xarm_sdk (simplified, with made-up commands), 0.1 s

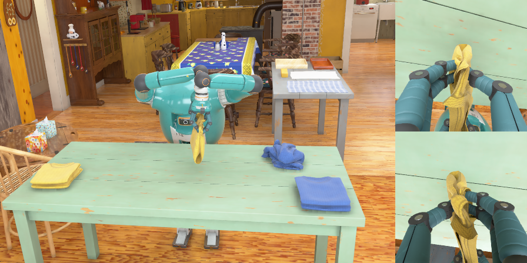R 413 115 997, 2 -7 -100, -15 99 -7, 7, tips 0 -11 144, 12 13 146, -12 12 146. L 549 142 995, 0 -7 -100, 15 -99 7, 3, tips 0 10 144, 12 -11 145, -12 -11 145. Base. Camera 2310 417 1661, -92 -15 -35, -15 99 -4
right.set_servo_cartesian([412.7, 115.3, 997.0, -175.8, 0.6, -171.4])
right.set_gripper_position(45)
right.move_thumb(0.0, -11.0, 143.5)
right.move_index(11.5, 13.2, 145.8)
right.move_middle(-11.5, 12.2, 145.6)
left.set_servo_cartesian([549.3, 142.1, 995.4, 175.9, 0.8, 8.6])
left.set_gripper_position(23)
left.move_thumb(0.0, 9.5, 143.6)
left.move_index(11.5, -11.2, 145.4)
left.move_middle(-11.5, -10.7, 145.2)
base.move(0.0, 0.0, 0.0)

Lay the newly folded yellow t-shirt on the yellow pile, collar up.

right.set_servo_cartesian([419.8, 93.5, 1011.0, -174.0, 0.5, -166.4])
right.set_gripper_position(0)
right.move_thumb(0.0, 8.0, 133.5)
right.move_index(11.5, -3.4, 138.8)
right.move_middle(-11.5, -2.2, 139.3)
left.set_servo_cartesian([554.8, 132.4, 1009.5, 174.5, 0.6, 13.6])
left.set_gripper_position(4)
left.move_thumb(0.0, -7.9, 134.4)
left.move_index(11.5, 3.6, 139.1)
left.move_middle(-11.5, 3.9, 138.9)
base.move(0.0, -0.2, 0.0)
